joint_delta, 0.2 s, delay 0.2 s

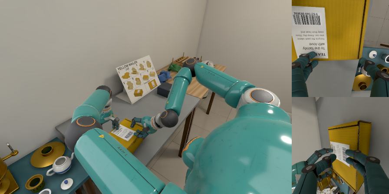R joints 106 49 -101 132 28 -81 -66, 480 -65 125, 75 10 -66, -65 -9 -75, 23, tips 0 -19 145, 12 20 145, -12 21 146. L joints 107 25 -89 54 98 -84 -34, 587 38 101, -1 10 -100, -10 99 10, 106, tips 0 57 145, 12 -68 145, -12 -64 145. Torso joints 447. Base. Camera 91 332 679, 53 -65 -54, -77 -64 2

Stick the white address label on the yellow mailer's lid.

R539653503534621613393510t500493500i500504501m500504500 L512526488566498485547486t500500500i500514502m500514503 T499 B500500500
